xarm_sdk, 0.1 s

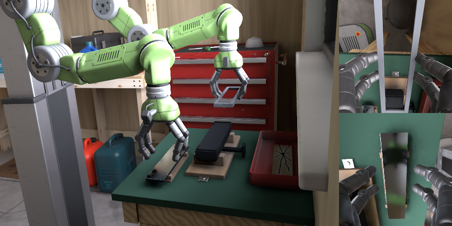R 349 -251 60, 0 0 -100, -99 16 0, 60, tips 18 -38 147, 18 38 147, -18 38 147, -18 -38 146. L 513 112 119, 0 0 -100, 99 -15 0, 53, tips 18 36 146, 18 -33 146, -18 -33 146, -18 36 146. Base. Camera 531 -1037 405, -19 94 -29, 98 18 -7
right.set_servo_cartesian([349.2, -250.8, 60.3, 180.0, 0.0, -99.2])
right.set_gripper_position(402)
right.move_thumb(18.4, -37.9, 146.5)
right.move_index(18.4, 37.7, 146.8)
right.move_middle(-18.4, 37.5, 146.7)
right.move_ring(-18.4, -37.5, 146.1)
left.set_servo_cartesian([513.3, 112.1, 119.0, 179.8, 0.1, 81.1])
left.set_gripper_position(355)
left.move_thumb(18.4, 36.0, 145.7)
left.move_index(18.4, -32.6, 146.1)
left.move_middle(-18.4, -32.7, 145.9)
left.move_ring(-18.4, 35.9, 146.0)
base.move(0.0, 0.0, 0.0)

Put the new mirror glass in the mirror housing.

right.set_servo_cartesian([352.6, -229.9, 48.8, 179.8, -0.1, -99.1])
right.set_gripper_position(406)
right.move_thumb(18.4, -38.4, 146.5)
right.move_index(18.4, 38.1, 146.8)
right.move_ring(-18.4, -37.9, 146.2)
left.set_servo_cartesian([513.2, 112.4, 119.1, 179.9, 0.0, 81.1])
left.set_gripper_position(255)
left.move_thumb(18.4, -4.9, 128.9)
left.move_index(18.4, 21.8, 115.1)
left.move_middle(-18.4, 21.4, 114.9)
left.move_ring(-18.4, -20.7, 115.7)
base.move(0.0, -0.1, 0.0)
